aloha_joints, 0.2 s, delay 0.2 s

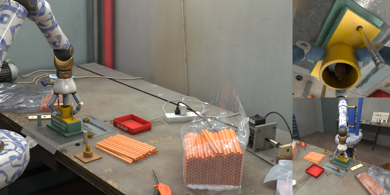R joints -21 36 6 102 -5 43 29, 483 203 68, 0 0 -100, 100 1 0, 44, tips 0 -32 134, 25 14 133, -25 14 133. Torso joints 480. Base. Camera -387 -1312 718, 61 72 -32, 77 -64 2
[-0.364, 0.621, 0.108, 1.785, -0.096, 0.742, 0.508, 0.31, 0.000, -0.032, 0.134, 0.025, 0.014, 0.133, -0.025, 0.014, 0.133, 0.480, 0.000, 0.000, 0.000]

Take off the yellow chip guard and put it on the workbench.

[-0.363, 0.605, 0.110, 1.782, -0.093, 0.761, 0.506, 0.19, 0.000, -0.023, 0.131, 0.013, 0.008, 0.126, -0.014, 0.008, 0.126, 0.480, 0.000, 0.000, 0.000]
